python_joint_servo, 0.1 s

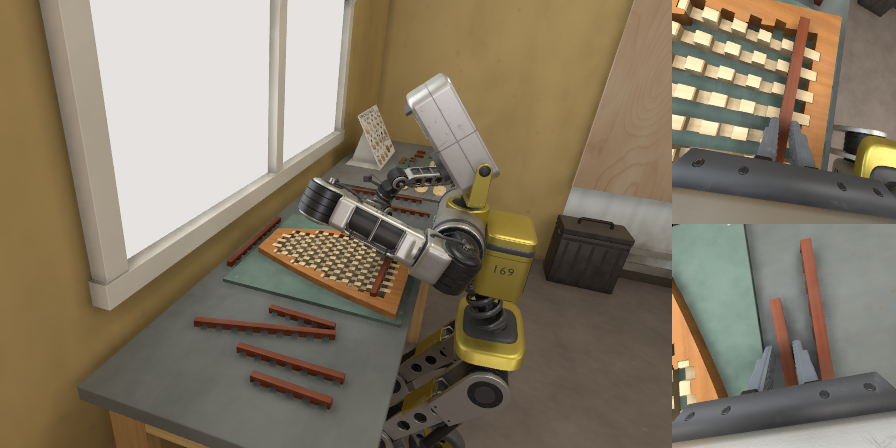R joints 102 99 -108 131 -113 61 35, 378 -379 28, 50 1 -87, 3 -100 1, 25. L joints 110 8 -108 123 -85 35 26, 231 -115 48, -13 -50 -85, -99 -1 16, 15. Torso joints 327. Base. Camera 73 1024 670, 25 -87 -42, -95 -31 8
right.servo_j([1.782, 1.736, -1.892, 2.292, -1.966, 1.072, 0.615])
right.gripper.move(0.025)
left.servo_j([1.922, 0.142, -1.893, 2.149, -1.485, 0.618, 0.449])
left.gripper.move(0.015)
torso.move(0.327)
base.move(0.000, 0.000, 0.000)

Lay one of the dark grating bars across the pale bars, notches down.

right.servo_j([1.774, 1.733, -1.900, 2.286, -1.975, 1.058, 0.616])
left.servo_j([1.999, 0.073, -1.938, 2.207, -1.729, 0.599, 0.690])
left.gripper.move(0.000)
